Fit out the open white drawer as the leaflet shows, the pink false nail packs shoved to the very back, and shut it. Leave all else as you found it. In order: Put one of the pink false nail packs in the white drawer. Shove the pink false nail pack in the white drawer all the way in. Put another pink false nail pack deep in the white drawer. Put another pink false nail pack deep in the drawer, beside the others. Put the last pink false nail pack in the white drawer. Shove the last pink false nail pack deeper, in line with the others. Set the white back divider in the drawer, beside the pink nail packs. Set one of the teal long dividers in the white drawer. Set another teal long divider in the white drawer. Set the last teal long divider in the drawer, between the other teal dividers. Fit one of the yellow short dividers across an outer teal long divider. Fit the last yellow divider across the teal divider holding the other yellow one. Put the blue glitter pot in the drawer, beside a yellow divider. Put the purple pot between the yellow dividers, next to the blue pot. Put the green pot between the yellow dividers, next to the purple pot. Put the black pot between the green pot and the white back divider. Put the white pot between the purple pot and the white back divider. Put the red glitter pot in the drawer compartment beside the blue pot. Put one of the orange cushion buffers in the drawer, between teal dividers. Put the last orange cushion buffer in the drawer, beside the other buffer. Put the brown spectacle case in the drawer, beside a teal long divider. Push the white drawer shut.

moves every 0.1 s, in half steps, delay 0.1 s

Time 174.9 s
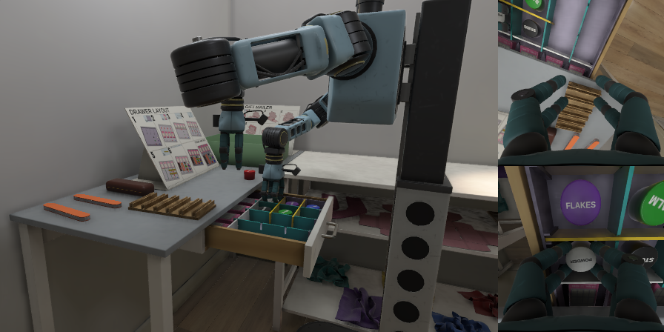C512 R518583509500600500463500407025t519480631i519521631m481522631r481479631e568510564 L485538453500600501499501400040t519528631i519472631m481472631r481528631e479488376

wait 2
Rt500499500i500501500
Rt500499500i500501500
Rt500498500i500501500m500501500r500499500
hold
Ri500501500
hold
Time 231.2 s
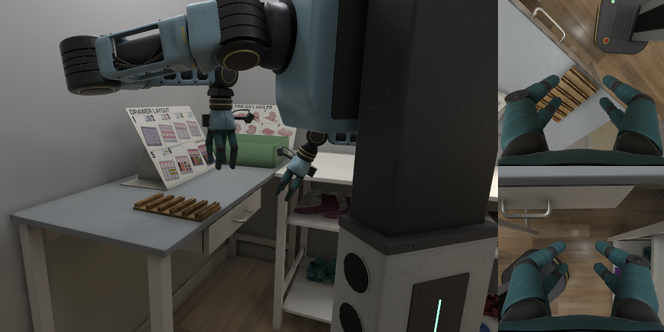C512 R528573502461591515537500593040t519472631i519528631m481528631r481472631e622519469 L478538453500600500537500407059t519537631i519462631m481462631r481537631e424484398

done
